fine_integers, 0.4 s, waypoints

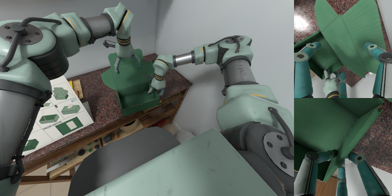R 475 -277 864, 0 5 -100, -2 -100 -5, 4, tips 0 -21 142, 4 -1 145, -5 -2 146. L 611 -132 1060, 31 0 -95, 95 -2 31, 120, tips 0 67 147, 59 -34 147, -59 -34 147. Base. Head -24 51. Camera 95 -33 1391, 56 -25 -79, -41 -91 0
47526,-27677,86420,-30893,307,-20,448,0,-2135,14224,355,-129,14478,-535,-164,14625,61070,-13227,106035,20734,20348,3211,12006,0,6721,14660,5923,-3431,14662,-5924,-3424,14652,0,0,0,-4218,8981

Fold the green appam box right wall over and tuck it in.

47474,-27730,86270,-30868,312,-2,3404,0,-32,13124,-3108,-1810,11020,3291,-1915,10848,55448,-13103,108017,20682,20350,3262,12120,0,6907,14655,5891,-3396,14643,-5884,-3388,14645,-1,0,0,-4215,8981
